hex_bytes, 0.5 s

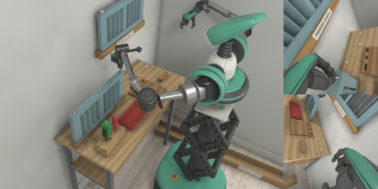R 389 975 1802, 0 100 1, -97 0 -26, 41, tips 16 9 116, 15 85 118, 6 43 74, -9 40 66, -21 39 59. L -71 1000 1331, 0 100 0, 26 0 -97, 0, tips 15 -41 124, 23 -50 125, 6 -54 125, -10 -41 62, -22 -40 56. Base. Camera 1291, 4 68 74, 100 -6 0

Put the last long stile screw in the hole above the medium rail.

8008008008008008009498008008008008008008008008008008008008008008008317C282C831656825FFF800800800800800800800800800800800800800800800800800800
